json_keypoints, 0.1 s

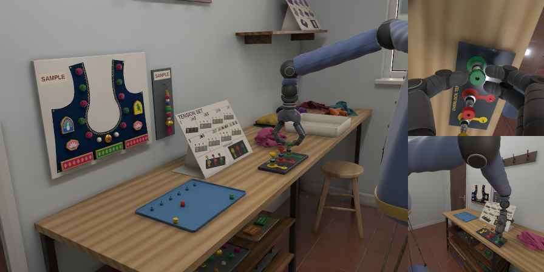R 733 -637 68, 0 0 -100, -99 -17 0, 27, tips 0 -26 158, 15 24 160, -15 24 160. Camera 3 915 581, 61 -75 -26, -78 -62 -4
{"arm": {"points": [733.7, -637.0, 187.8, 756.2, -633.0, 67.7, 710.1, -640.7, 67.9], "thumb": [0.0, -25.5, 158.2], "index": [15.2, 23.8, 159.6], "middle": [-15.2, 23.7, 159.6]}}

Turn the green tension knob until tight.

{"arm": {"points": [733.6, -636.3, 187.8, 752.3, -623.2, 67.7, 713.6, -649.4, 67.9], "thumb": [0.0, -25.0, 158.2], "index": [15.2, 23.0, 159.4], "middle": [-15.2, 23.4, 159.5]}}
